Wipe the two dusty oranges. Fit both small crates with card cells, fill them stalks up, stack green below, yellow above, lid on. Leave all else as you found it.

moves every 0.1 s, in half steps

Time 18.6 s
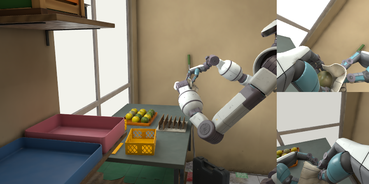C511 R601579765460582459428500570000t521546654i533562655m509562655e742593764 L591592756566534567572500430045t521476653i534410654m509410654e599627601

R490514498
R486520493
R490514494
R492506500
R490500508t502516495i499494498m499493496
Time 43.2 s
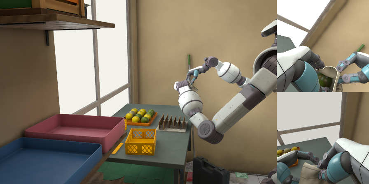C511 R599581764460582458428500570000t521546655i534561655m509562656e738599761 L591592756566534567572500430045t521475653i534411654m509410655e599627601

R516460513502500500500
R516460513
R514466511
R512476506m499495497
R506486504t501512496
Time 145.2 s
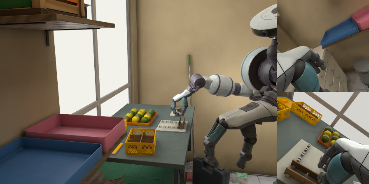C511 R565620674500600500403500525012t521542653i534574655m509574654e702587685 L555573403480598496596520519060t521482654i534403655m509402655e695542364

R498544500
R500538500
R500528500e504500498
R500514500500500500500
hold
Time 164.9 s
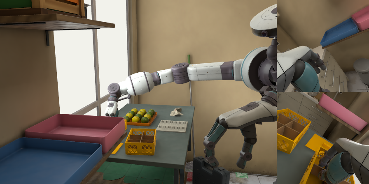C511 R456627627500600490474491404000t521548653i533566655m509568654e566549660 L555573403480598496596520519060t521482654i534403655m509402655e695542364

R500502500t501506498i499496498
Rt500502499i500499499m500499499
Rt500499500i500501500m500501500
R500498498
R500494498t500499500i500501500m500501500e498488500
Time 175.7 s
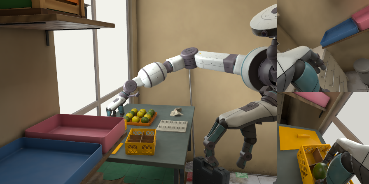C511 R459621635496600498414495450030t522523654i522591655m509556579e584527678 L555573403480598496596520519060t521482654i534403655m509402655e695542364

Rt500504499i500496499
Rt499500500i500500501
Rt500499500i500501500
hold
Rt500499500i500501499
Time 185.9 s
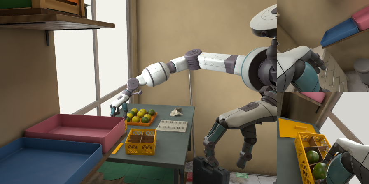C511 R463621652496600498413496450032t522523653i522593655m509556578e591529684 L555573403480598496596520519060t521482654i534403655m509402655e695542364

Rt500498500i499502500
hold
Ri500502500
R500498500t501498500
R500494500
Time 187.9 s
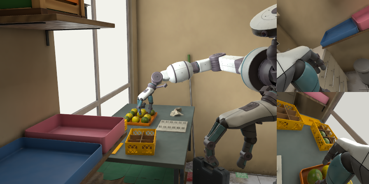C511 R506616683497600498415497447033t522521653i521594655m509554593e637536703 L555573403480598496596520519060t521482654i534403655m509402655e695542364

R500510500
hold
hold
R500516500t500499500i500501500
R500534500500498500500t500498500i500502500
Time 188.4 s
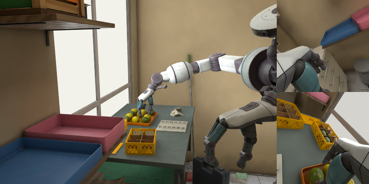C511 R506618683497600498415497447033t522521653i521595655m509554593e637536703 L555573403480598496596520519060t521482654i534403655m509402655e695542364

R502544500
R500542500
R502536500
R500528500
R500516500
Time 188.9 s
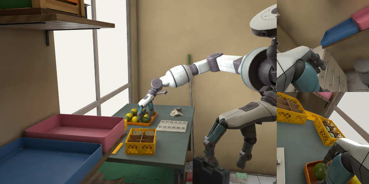C511 R507629683498600498416497446035t522519653i521596655m509554593e633536702 L555573403480598496596520519060t521482654i534403655m509402655e695542364

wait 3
Rt500504500i500496500
Rt500505500i501494500
Rt500505500
Rt500502500
Rt500507499i500492499m500500498
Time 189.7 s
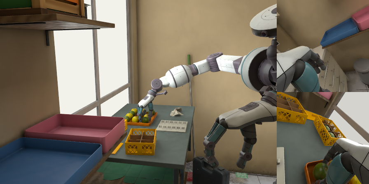C511 R507629683497600498416497446031t522522653i522593655m509554593e633536702 L555573403480598496596520519060t521482654i534403655m509402655e695542364

Rt501512498i501487498m500499496
Rt501514498i502486497
R500502500t501515498i502484497m500500496
Rm500500496
R500500500t501515498i502486498m500500496
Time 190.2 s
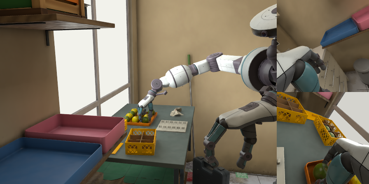C511 R507629683497600498416497446028t522523653i522590654m509554586e633536702 L555573403480598496596520519060t521482654i534403655m509402655e695542364

R500484500m500500496
R500458500
R496428496m500500496
R492404492
R473406477500502500500m500501497
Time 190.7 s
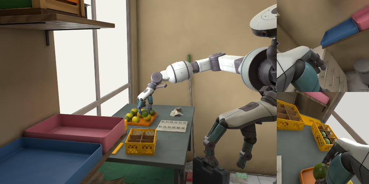C511 R505614682497600498416496447028t522524653i522591655m509554581e637535703 L555573403480598496596520519060t521482654i534403655m509402655e695542364

R448432456e460480490
R428464437e429472483
R417484429m500501498e413470477
R413492425500502500500e409470471
R417500425e405474464
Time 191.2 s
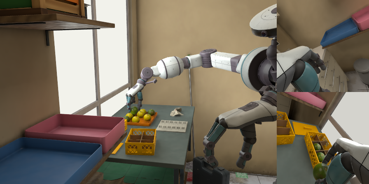C511 R486606665498600498415497448029t522524653i522591655m509555578e619528698 L555573403480598496596520519060t521482654i534403655m509402655e695542364

R419498427
R417496427502502502500
R415496427
R415498427500502502500
R417496427
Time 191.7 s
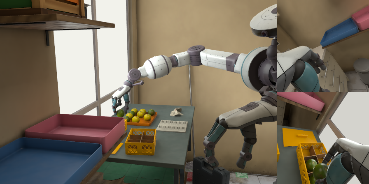C511 R465605646498600498414497449029t522524653i522591655m509555578e596523686 L555573403480598496596520519060t521482654i534403655m509402655e695542364

R417496427500502502500
R417496427
R417496427
R423502431
R432508439502502502500
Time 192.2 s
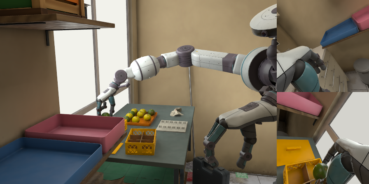C511 R444605628498600498414497449029t522524653i522591655m509555578e575522669 L555573403480598496596520519060t521482654i534403655m509402655e695542364

R452520458
R473528479
R490530494
hold
hold
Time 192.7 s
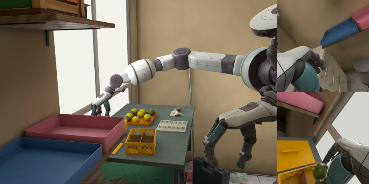C511 R439610623497600499413497450029t522524653i522591655m509555578e567526661 L555573403480598496596520519060t521482654i534403655m509402655e695542364

hold
hold
hold
R502514502498502500500t502514498i501487498
R502528504t502512498i501489498
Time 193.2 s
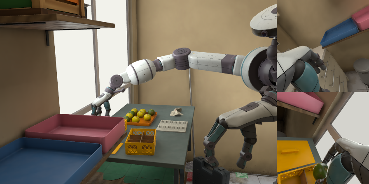C511 R439612623497600498413496451029t522524653i522591655m509555578e568526662 L555573403480598496596520519060t521482654i534403655m509402655e695542364

R504538502t502511498i501490498
R500534500t501510498
R500530500i501491499
R498522500t500509499
R500514498i501492499
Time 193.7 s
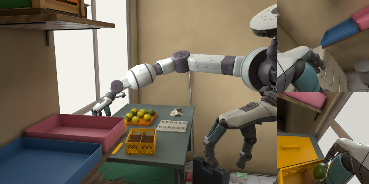C511 R439620624497600498413496451029t523524653i522591655m509555578e567531661 L555573403480598496596520519060t521482654i534403655m509402655e695542364

R500506498500500498500
hold
R498502500500500500500
hold
Rt501508499
R500502500t500506499i500494499
Rt500502500i500498500
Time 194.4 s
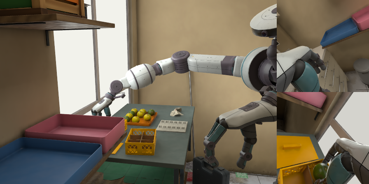C511 R439620623498600498413497451030t522523653i522591655m509555578e566531660 L555573403480598496596520519060t521482654i534403655m509402655e695542364

Rt500499500i500501500
hold
Rt500499500i500501500
Rt500499500
Rt500498500i500501500
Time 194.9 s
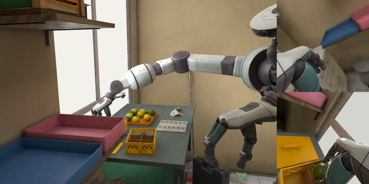C511 R439620623498600498413497451032t523522653i522593655m509555578e566531660 L555573403480598496596520519060t521482654i534403655m509402655e695542364

R500500500i500502500
R500494500
R500472502t499498500
R502446508t499500500
R513432533t499501500m500499505
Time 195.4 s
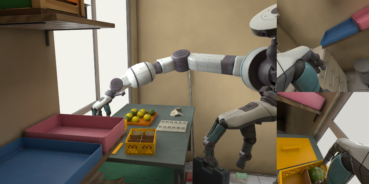C511 R439615624497600498413497451035t522520653i522595655m509555578e567528662 L555573403480598496596520519060t521482654i534403655m509402655e695542364

R528436559m500499507
R539462586500498500500i500499500m500500507
R544488598m500500508
R546506606m500500507
R544506604m500500506
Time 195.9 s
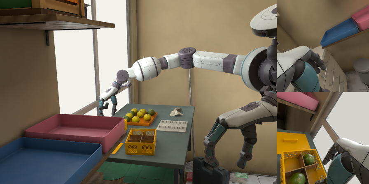C511 R447606642497600498413496450033t522521653i522594655m509554588e580526674 L555573403480598496596520519060t521482654i534403655m509402655e695542364

R544504602
R546504602500498500500
R546506604
R546506606500498498500
R544506604
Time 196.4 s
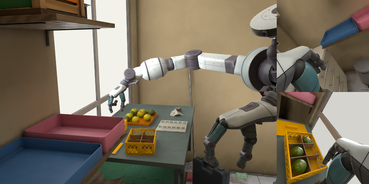C511 R460608671497600498414496449033t522521653i522594655m509555592e592530684 L555573403480598496596520519060t521482654i534403655m509402655e695542364

R544506602500498500500
R546506602
R546506604
R544504604
R544506604500498498500
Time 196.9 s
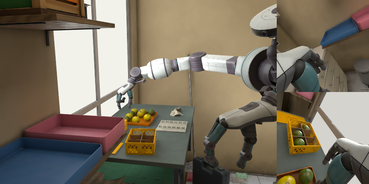C511 R472609698497600498415496448033t522521653i522594655m509555592e600534690 L555573403480598496596520519060t521482654i534403655m509402655e695542364

R544506602
R542508598500498500500
R539518586
R531532569
R518540543
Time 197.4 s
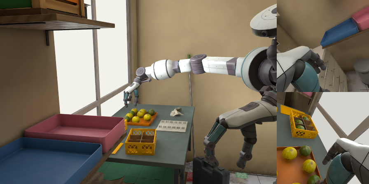C511 R482613721497600498415496447033t522521653i522594655m509555592e601538690 L555573403480598496596520519060t521482654i534403655m509402655e695542364

R507538518
R500524502
hold
hold
hold
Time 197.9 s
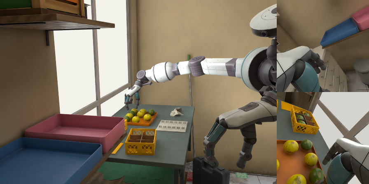C511 R483618723497600498415496447033t522521653i522594655m509555592e600541689 L555573403480598496596520519060t521482654i534403655m509402655e695542364

R498526502502500500500t500499500i500501500
R496550502t500498500i500502500
R496558500
R498544502
R500524500
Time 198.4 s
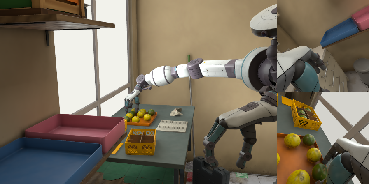C511 R483627724497600499415497447035t522520653i522596655m509555592e596546687 L555573403480598496596520519060t521482654i534403655m509402655e695542364

R502508500
hold
hold
hold
R500502500e494490498
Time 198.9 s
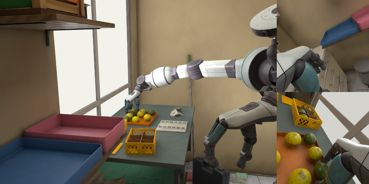C511 R483629724497600499415497447035t522519653i522596655m509555592e596546687 L555573403480598496596520519060t521482654i534403655m509402655e695542364

Re492486498
hold
Re490488498
hold
hold
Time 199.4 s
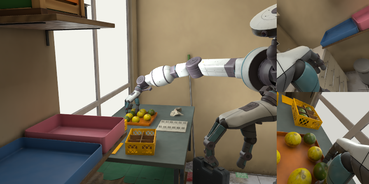C511 R483629724497600499415497447036t522519653i522596655m509555592e595543686 L555573403480598496596520519060t521482654i534403655m509402655e695542364

hold
hold
Rt500503500i500497500
Rt500506500i500494500
hold
Rt499500500i500499500
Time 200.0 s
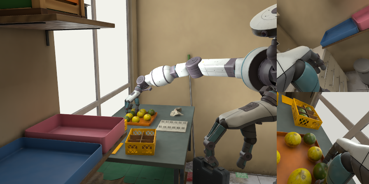C511 R483629724497600499415497447031t522523653i522593655m509555592e595543686 L555573403480598496596520519060t521482654i534403655m509402655e695542364

Rt500504499i501493499m500500499
Rt501510499i502488498m500500496
Rt501515498i502485497
Rm500500496
R500502500t501515497i501486497m500500496
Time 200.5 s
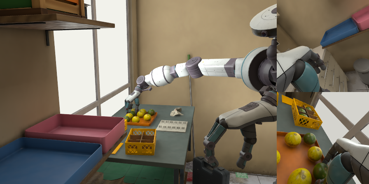C511 R483629724497600499415497447029t521524653i522590654m509555588e595543686 L555573403480598496596520519060t521482654i534403655m509402655e695542364

Rm500500496
R500492500i502486498m500500496
R500468500
R500440498m500500496
R496412490
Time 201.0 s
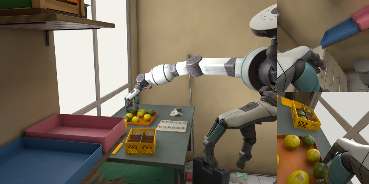C511 R482623724497600499415497447028t521524653i522590655m509555583e596539687 L555573403480598496596520519060t521482654i534403655m509402655e695542364

R491404476500500498500m500500496
R474422447
R461452420
R454478402500502500500
R452490398
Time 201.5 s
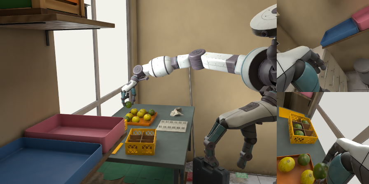C511 R476607709498600499415497447028t521524653i522590655m509555579e599529689 L555573403480598496596520519060t521482654i534403655m509402655e695542364

R454496398498502500500
R454496396
R452496396e469476477 Le500500498
R452496396500502500500
R452496398
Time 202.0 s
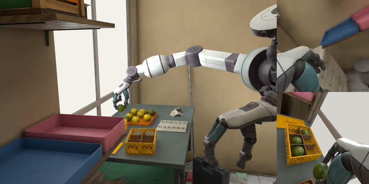C511 R463606682498600499414498449028t521524653i522590655m509555579e592523683 L555573403480598496596520519060t521482654i534403655m509402655e695542364

R454496398
R454498398
R454496398500502500500
R452496398
R454498400
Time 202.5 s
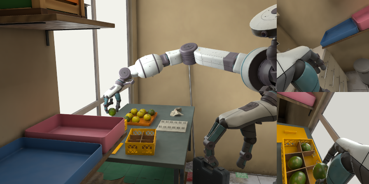C511 R453605658498600499414498450028t521524653i522590655m509555579e580519674 L555573403480598496596520519060t521482654i534403655m509402655e695542364

R459504412500502502500
R469514429
R482526457t502514498m500501500
R493532482
R498522498
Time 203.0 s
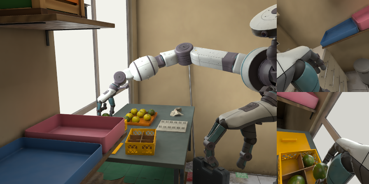C511 R444610640498600499413498451028t522524653i522590655m509555579e572520666 L555573403480598496596520519060t521482654i534403655m509402655e695542364

hold
hold
hold
hold
R500502500
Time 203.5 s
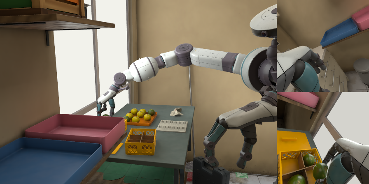C511 R444611640498600499413497450028t522524653i522590655m509556579e572520666 L555573403480598496596520519060t521482654i534403655m509402655e695542364

R500512502t501512498i501488498
R498522504t502511499i501489498e494508496
R498530502498502500500t502510499i501490498
R498532500t501509499i501491499
R502532498500500500500
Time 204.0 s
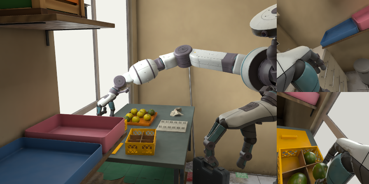C511 R444617641498600498413497451029t523524653i522590655m509556579e571523665 L555573403480598496596520519060t521482654i534403655m509402655e695542364

R498520498t500509499i501492499
R498512498
hold
R500500500t501508499
hold
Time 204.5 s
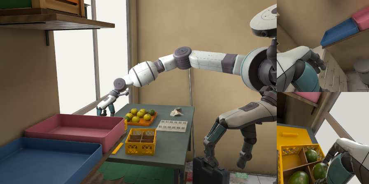C511 R444620640498600498413497451029t522523653i522591655m509556579e570525665 L555573403480598496596520519060t521482654i534403655m509402655e695542364

hold
Rt500504499i500496499
Rt499500500i500499500
Rt500499500i500501500
hold
Rt500499500i500501500
